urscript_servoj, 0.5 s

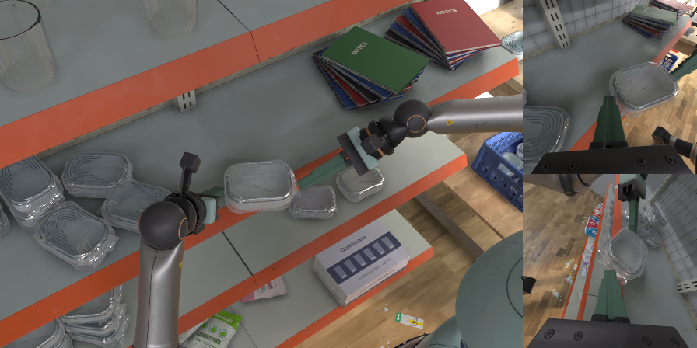R joints 141 31 -123 101 -20 31 -66, 458 30 1092, 26 79 -56, 90 0 43, 0. L joints 80 43 -31 93 -91 92 4, 525 184 1098, 47 -60 -65, -71 -70 13, 0. Torso joints 220. Camera 19 411 1847, 52 -34 -78, -54 -84 0
servoj([2.4654, 0.5491, -2.1449, 1.7700, -0.3485, 0.5393, -1.1546]) # right
rq_move(255) # right
servoj([1.3876, 0.7537, -0.5433, 1.6279, -1.5813, 1.6090, 0.0656]) # left
rq_move(255) # left
set_torso([0.220])

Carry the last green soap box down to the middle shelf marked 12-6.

servoj([2.4125, 0.7114, -2.2262, 2.1001, -0.4704, 0.3404, -1.2156]) # right
servoj([1.0578, 0.9062, -0.4758, 2.1093, -1.6302, 1.4310, 0.3088]) # left
rq_move(253) # left
